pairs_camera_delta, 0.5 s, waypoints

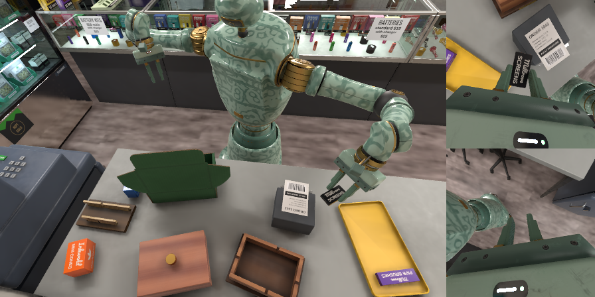R -272 -291 966, 20 82 53, -90 37 -23, 26. L 329 126 674, -30 74 61, -46 -67 59, 35. Base. Camera 1601, -6 -63 -78

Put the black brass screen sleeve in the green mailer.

R: position x=+0 y=+0 z=+0 | L: position x=-177 y=-62 z=+66 rotation rx=-0.6 ry=-13.5 rz=-17.0 grip=-2 | base forward=+0 left=+0 turn_left=+0.0
